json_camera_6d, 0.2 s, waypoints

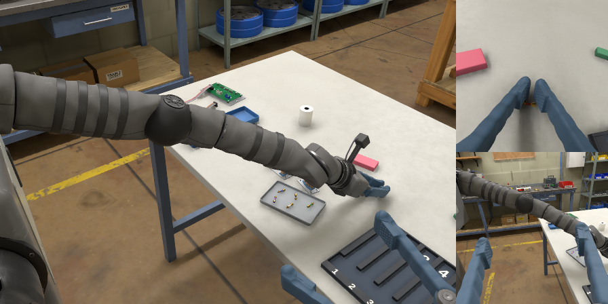R 128 114 474, -49 -47 73, 86 -38 34, 124. L 383 92 1036, 78 25 57, 36 57 -74, 6. Camera 720, 0 -79 -61
{"right": {"position": [0.128, 0.114, 0.474], "rotation": [-0.113, -0.796, -0.594, 0.863, -0.376, 0.339], "gripper": 0.124}, "left": {"position": [0.383, 0.092, 1.036], "rotation": [0.508, -0.786, -0.352, 0.361, 0.565, -0.742], "gripper": 0.006}}

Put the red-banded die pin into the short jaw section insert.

{"right": {"position": [0.128, 0.114, 0.474], "rotation": [-0.113, -0.797, -0.594, 0.862, -0.375, 0.340], "gripper": 0.124}, "left": {"position": [0.377, 0.095, 1.035], "rotation": [0.509, -0.786, -0.352, 0.361, 0.566, -0.741], "gripper": 0.008}}
